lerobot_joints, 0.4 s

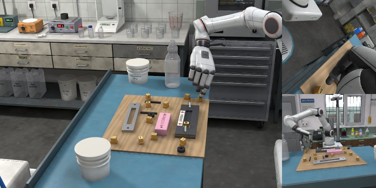R joints 41 29 80 -15 123 160, 510 -262 57, 22 8 -97, -32 95 0, 20, tips 21 37 177, 22 95 178, 9 61 105, -14 57 94, -30 56 84. Torso joints 436. Base. Camera 359 1329 795, 23 -87 -43, -97 -24 -4
{"j1.pos": 41.2, "j2.pos": 29.0, "j3.pos": 79.9, "j4.pos": -14.8, "j5.pos": 122.8, "j6.pos": 160.3, "grip.pos": 15, "thumb_x.pos": 21.4, "thumb_y.pos": 37.0, "thumb_z.pos": 176.8, "index_x.pos": 21.6, "index_y.pos": 95.0, "index_z.pos": 178.4, "middle_x.pos": 9.1, "middle_y.pos": 61.4, "middle_z.pos": 105.1, "ring_x.pos": -13.8, "ring_y.pos": 56.8, "ring_z.pos": 94.1, "little_x.pos": -30.1, "little_y.pos": 55.8, "little_z.pos": 84.4, "t1.pos": 436.4, "forward.pos": 0.0, "left.pos": 0.0, "turn_left.pos": 0.0}

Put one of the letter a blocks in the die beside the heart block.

{"j1.pos": 41.2, "j2.pos": 29.0, "j3.pos": 82.1, "j4.pos": -13.3, "j5.pos": 119.2, "j6.pos": 161.4, "grip.pos": 6, "thumb_x.pos": 21.4, "thumb_y.pos": 44.5, "thumb_z.pos": 177.1, "index_x.pos": 22.2, "index_y.pos": 85.3, "index_z.pos": 178.5, "middle_x.pos": 8.9, "middle_y.pos": 61.6, "middle_z.pos": 104.6, "ring_x.pos": -13.9, "ring_y.pos": 56.9, "ring_z.pos": 93.7, "little_x.pos": -29.7, "little_y.pos": 55.9, "little_z.pos": 83.8, "t1.pos": 436.5, "forward.pos": 0.0, "left.pos": 0.2, "turn_left.pos": 0.0}
